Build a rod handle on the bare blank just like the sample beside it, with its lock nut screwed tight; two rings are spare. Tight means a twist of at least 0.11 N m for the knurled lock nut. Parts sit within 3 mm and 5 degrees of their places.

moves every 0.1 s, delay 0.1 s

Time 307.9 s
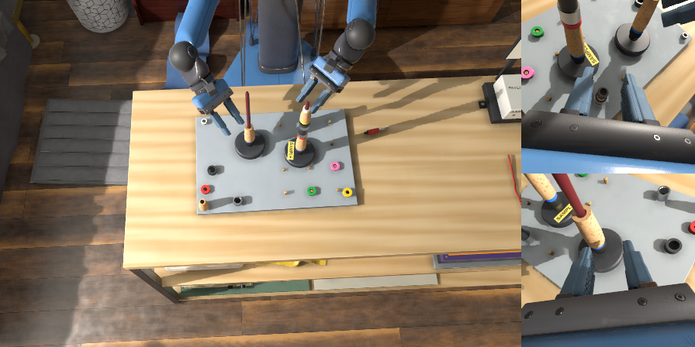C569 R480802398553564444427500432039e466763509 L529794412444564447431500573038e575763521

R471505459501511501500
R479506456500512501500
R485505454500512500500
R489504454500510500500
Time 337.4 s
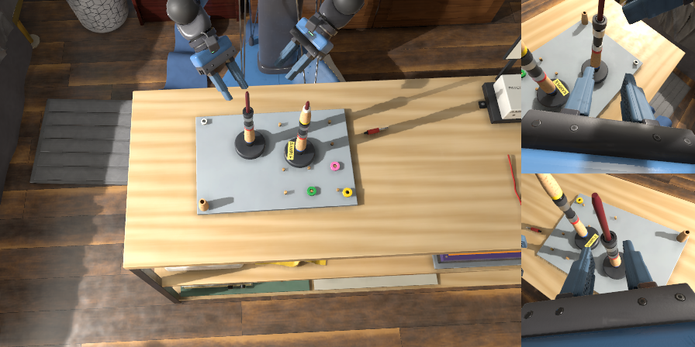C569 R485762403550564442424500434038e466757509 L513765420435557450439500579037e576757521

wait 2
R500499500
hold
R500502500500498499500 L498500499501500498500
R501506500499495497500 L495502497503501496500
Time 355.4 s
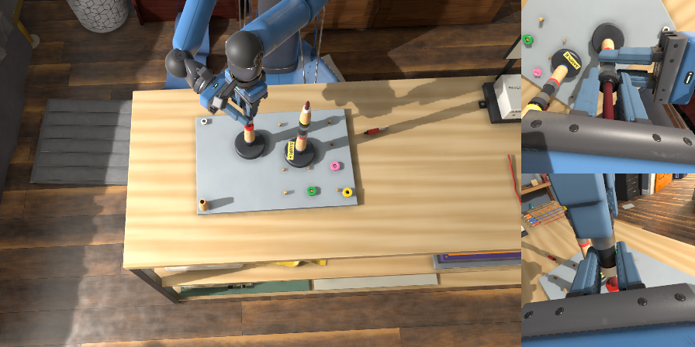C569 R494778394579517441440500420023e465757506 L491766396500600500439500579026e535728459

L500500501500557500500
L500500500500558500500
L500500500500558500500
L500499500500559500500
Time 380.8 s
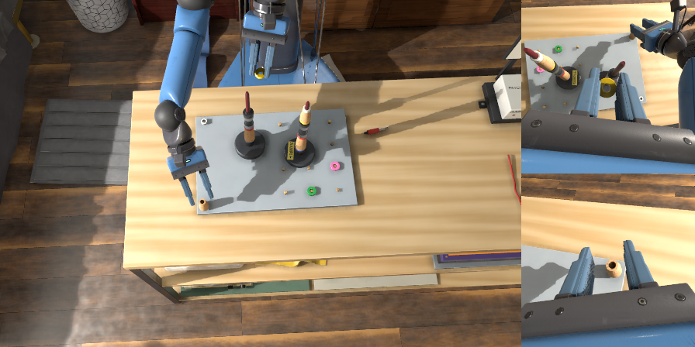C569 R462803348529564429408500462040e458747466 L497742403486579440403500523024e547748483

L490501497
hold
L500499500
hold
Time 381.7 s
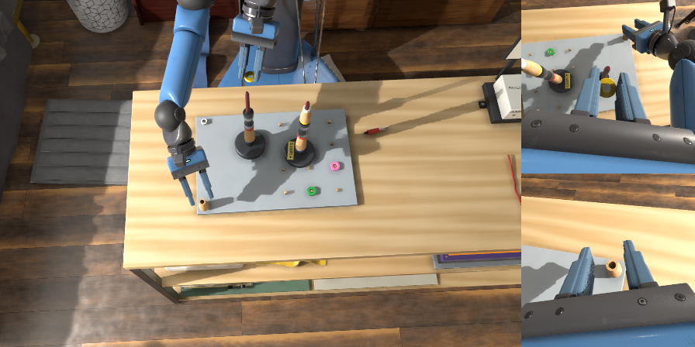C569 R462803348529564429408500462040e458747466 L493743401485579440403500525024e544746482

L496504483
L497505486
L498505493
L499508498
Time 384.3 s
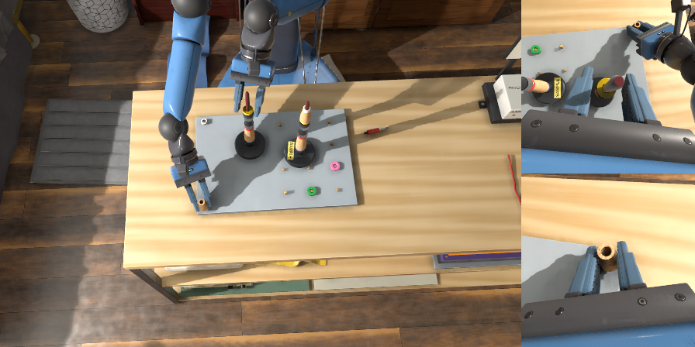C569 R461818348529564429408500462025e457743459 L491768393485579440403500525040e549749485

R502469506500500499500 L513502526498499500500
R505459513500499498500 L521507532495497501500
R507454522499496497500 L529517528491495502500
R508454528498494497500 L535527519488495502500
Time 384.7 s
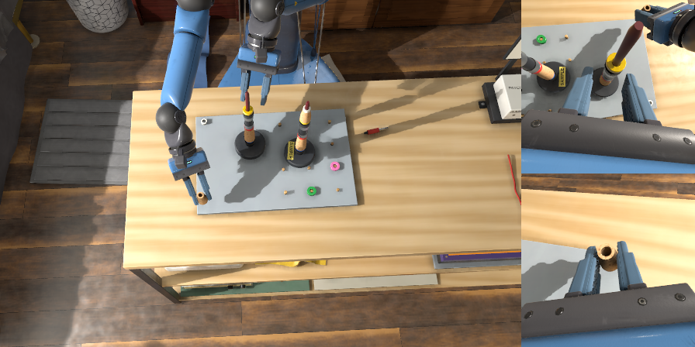C569 R462806350530564429408501461025e458748468 L496770403486577437403500523040e556753495

R509455530498493497500 L535532512486496503500
R509456529499492497500 L531531508486497503500
R509455528499491497500 L523524504490499502500
R511455528499490498500 L514515502493501501500
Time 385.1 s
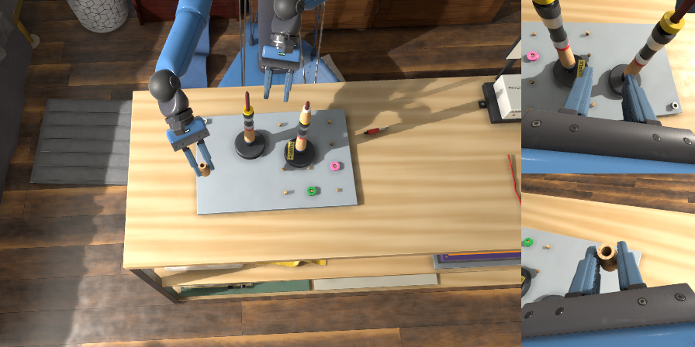C569 R465786363539561431412504453025e460753482 L511782410487562423401500516040e572757512

R513456528499490499500 L507507501
R515457529500490500500
R518458531500491501500
R520461532500492502500 L500500500
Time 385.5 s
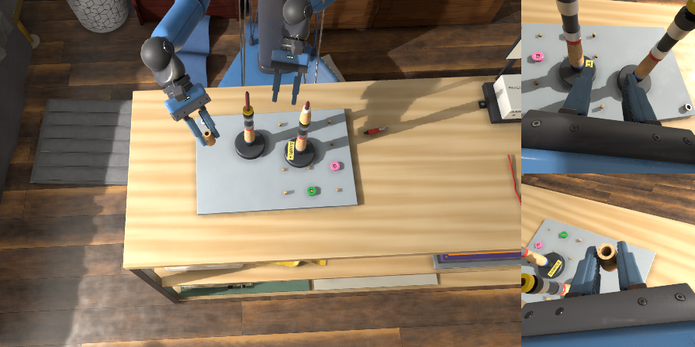C569 R470767376549560436419504442025e461755487 L515786410486557419401500517040e576757517

R521464534501494502500
R522467536501496502500
R522470537501497502500
R520473534501498502500
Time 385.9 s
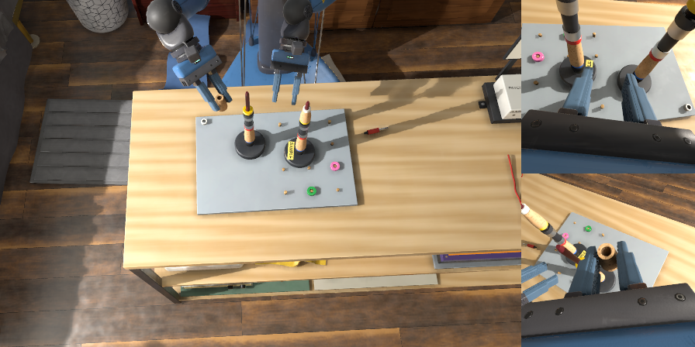C569 R479751391551562441424501435025e463756493 L515786410486557419401500517040e576757517

R516481526501499502500
R510489516
R505495507
R502498501
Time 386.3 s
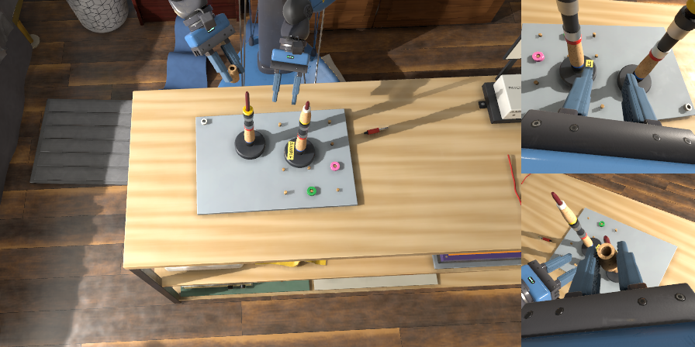C569 R485742403550564442424500435025e464756497 L515786410486557419401500517040e576757517

hold
hold
R507500493499500500500
R513501485
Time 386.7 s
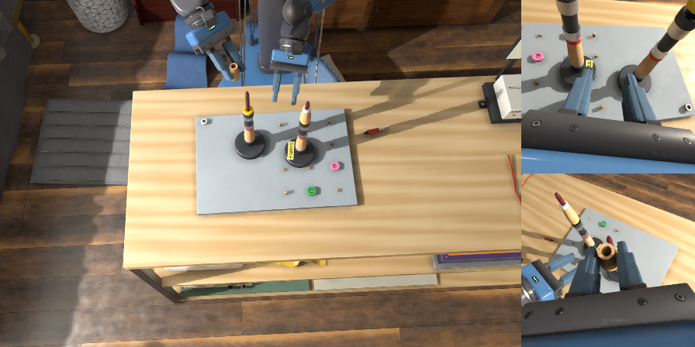C569 R486742403550564442425500434025e464756496 L515786410486557419401500517040e576757517

R515503482498500500500
R514504483498500500500
R510505488
R504506495499500500500
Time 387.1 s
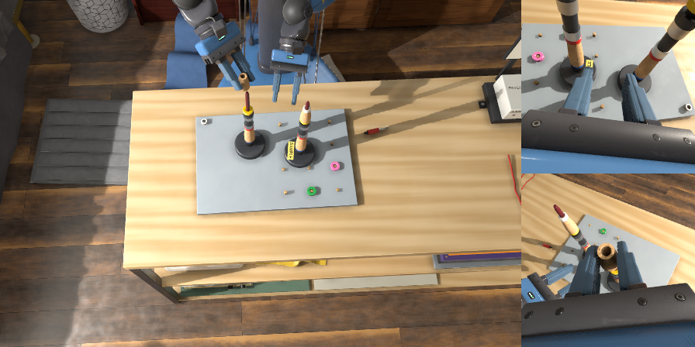C569 R492743396550563441425499434025e465756493 L515786410486557419401500517040e576757517

R501510499
R500515500
R500520500
R500525500
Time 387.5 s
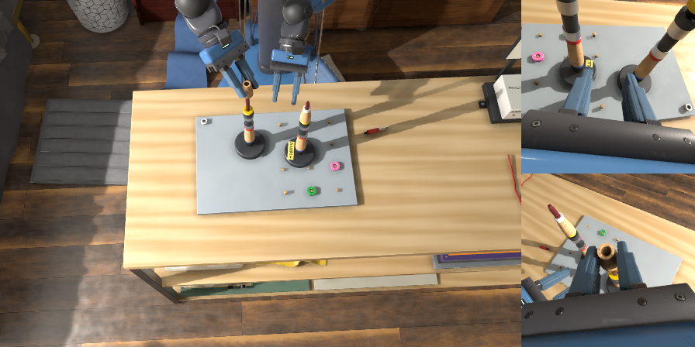C569 R493747394550563440425498434025e465756495 L515786410486557419401500517040e576757517

R500529500
R500530500
R500525500
R500518500
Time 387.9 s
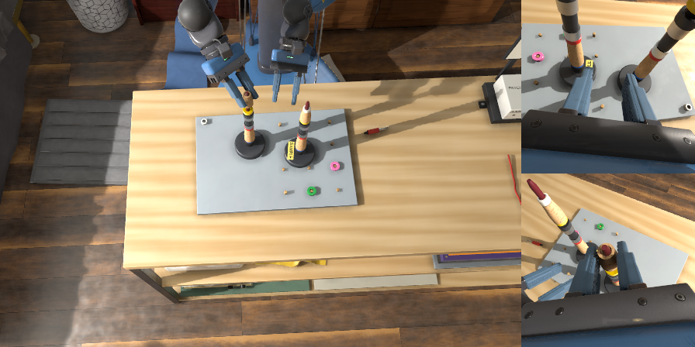C569 R493759394550563441425498434025e466757501 L515786410486557419401500517040e576757517

R500510500
R501505500500500500514
R501502500500500500513
hold
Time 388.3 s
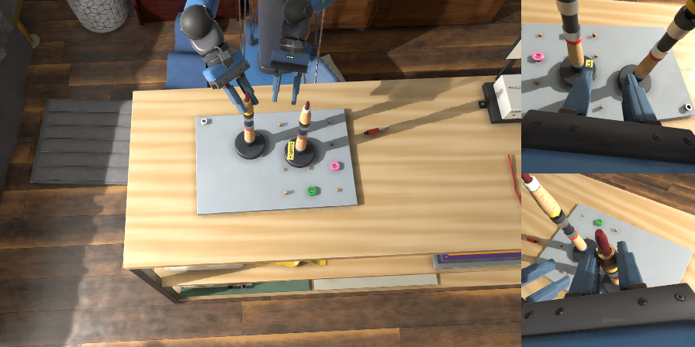C569 R493765394550563440425498434025e466757504 L515786410486557419401500517040e576757517

R500500500
hold
hold
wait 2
R495499506
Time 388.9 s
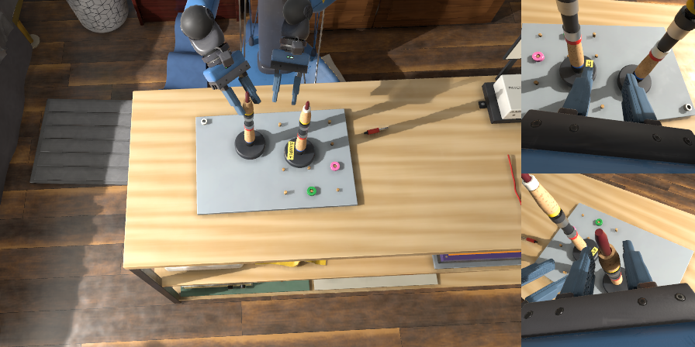C569 R493765394550563440425498434038e466757504 L515786410486557419401500517040e576757517

R489499512
R481503520
R474509524501499501492
R471522521502498502500
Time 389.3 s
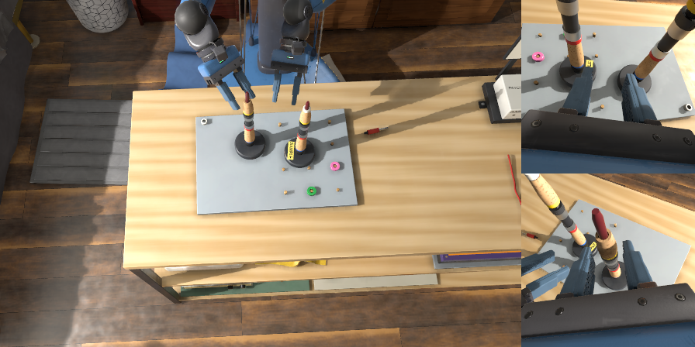C569 R488766399550563440425498434038e466757509 L515786410486557419401500517040e576757517

R471534515502497502500
R472541513503496502500
R473542512503496501500
R473541511502496500500
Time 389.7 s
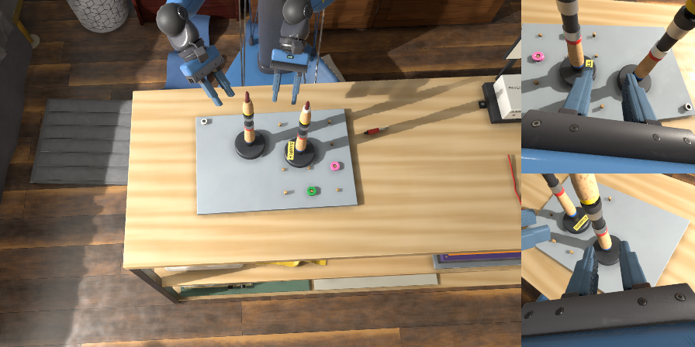C569 R476779407551566445428498431030e468757514 L515786410486557419401500517040e576757517

R473540510500496500500
R474539509500497499500
R478537507499498498500
R485529505
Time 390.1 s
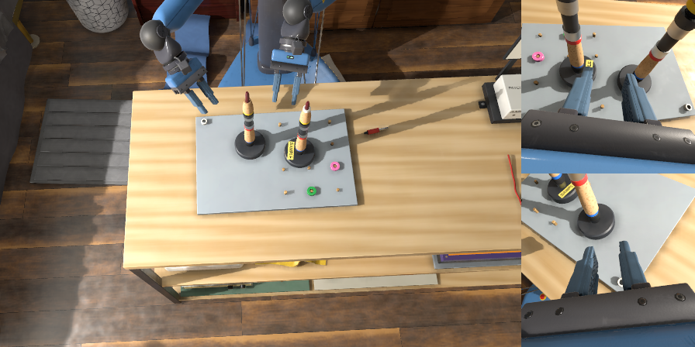C569 R464797411555565448432500427030e469757513 L515786410486557419401500517040e576757517

R493519503
R497509501
hold
hold
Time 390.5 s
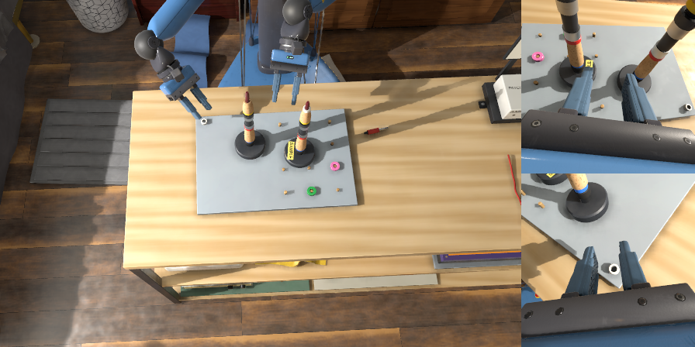C569 R460806413557564448433500426030e468757511 L515786410486557419401500517040e576757517

hold
R500511500
R500522500
R500525500
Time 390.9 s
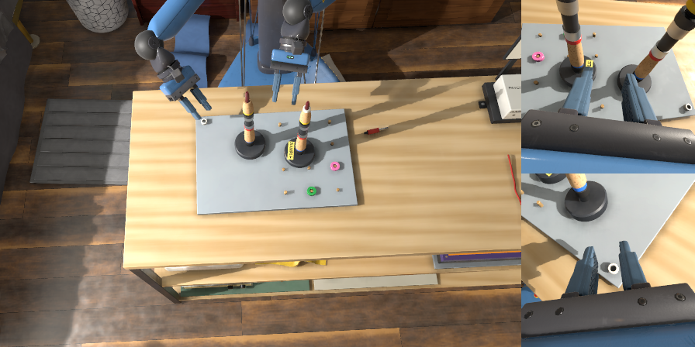C569 R460808413556564448432500426030e468757511 L515786410486557419401500517040e576757517

R500522500
R500516501
R500509501
R500504500
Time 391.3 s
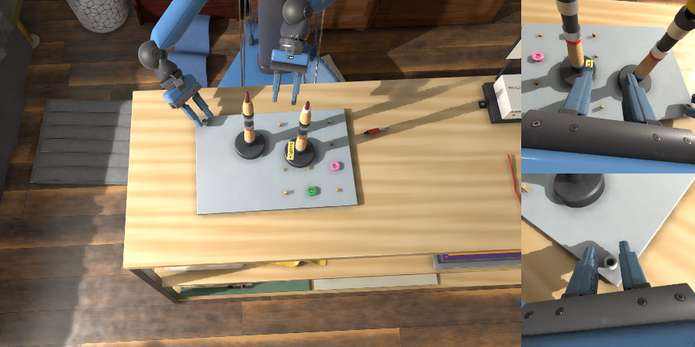C569 R460817413557564448433500426030e467757509 L515786410486557419401500517040e576757517

R500501500
hold
R500500500500500500470
hold
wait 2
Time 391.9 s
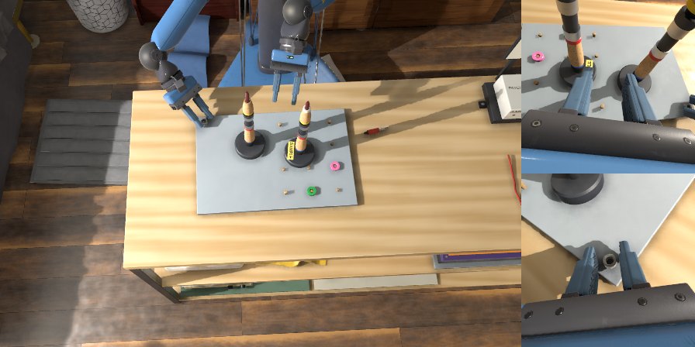C569 R460818413556564448432500426030e466757509 L515786410486557419401500517040e576757517

hold
hold
hold
hold
R500492500
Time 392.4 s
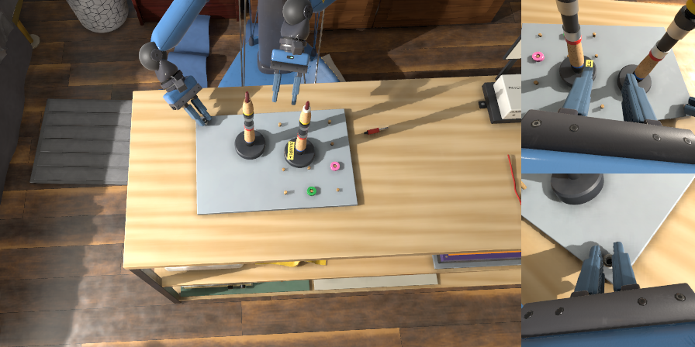C569 R460818413556564448432500426016e466757509 L515786410486557419401500517040e576757517

R500483500
R502471499
R506461498
R510455497501500500500
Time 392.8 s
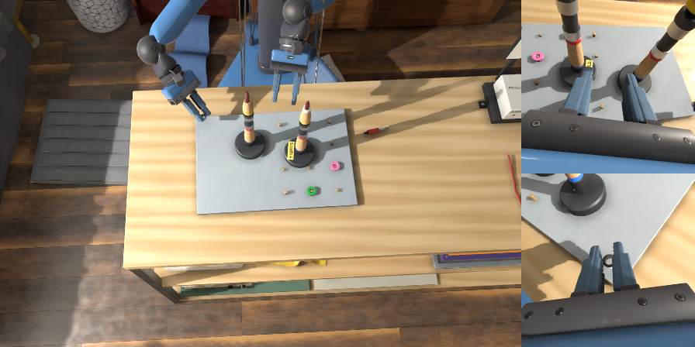C569 R460809412556565448432500426016e467757510 L515786410486557419401500517040e576757517

R513453497
R515453497501499501500
R517454496501500501500
R518454495
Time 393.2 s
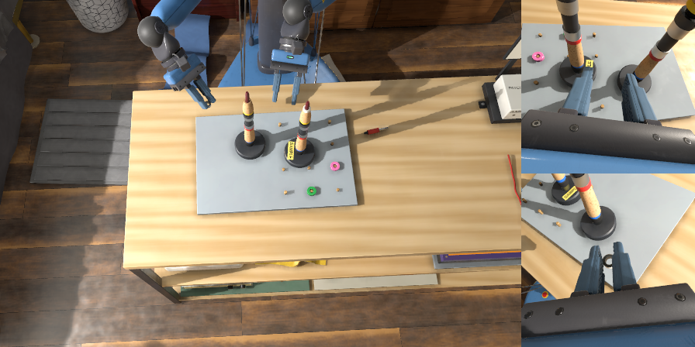C569 R466788411555566449432500426016e468757513 L515786410486557419401500517040e576757517

R518454494500502500500
R518454493500502500500
R517455492500503500500
R517454490499503500500
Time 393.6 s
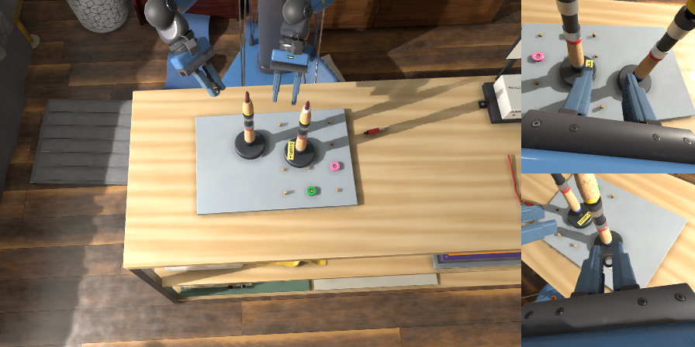C569 R474768408553567448430500428016e467757511 L515786410486557419401500517040e576757517

R518454491499503499500
R518456492499504498500
R517460493498504498500
R514470495498503498500
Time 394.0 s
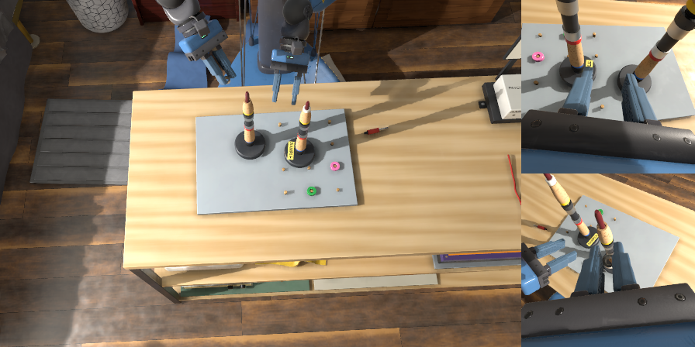C569 R482749405550566444426500433016e465757502 L515786410486557419401500517040e576757517

R509482497
R505491498
hold
hold
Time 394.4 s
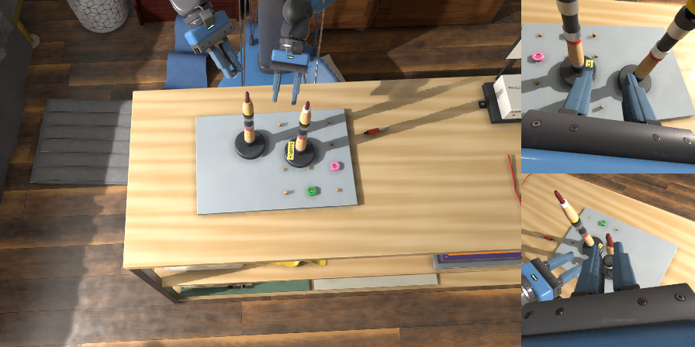C569 R485742403550564442425500434016e464757497 L515786410486557419401500517040e576757517

hold
R507501492
R513502484
R516503480
R516505481
